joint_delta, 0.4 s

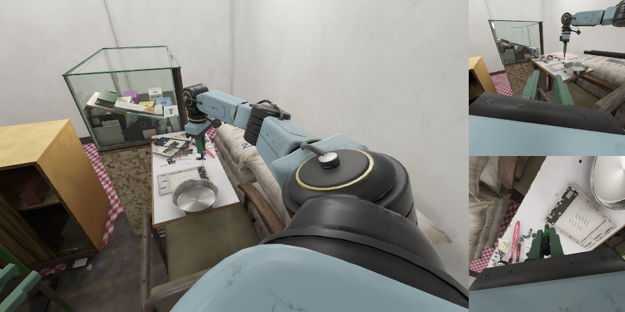R joints 61 61 -50 51 -109 92 160, 462 -617 812, 0 1 -100, -8 100 1, 12. L joints 17 1 -21 99 -100 56 104, 458 -69 873, 27 -96 0, -93 -26 -26, 30. Torso joints 185. Camera 59 -79 1235, 36 -74 -57, -90 -44 0

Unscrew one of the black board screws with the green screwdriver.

R494498499499501493501488
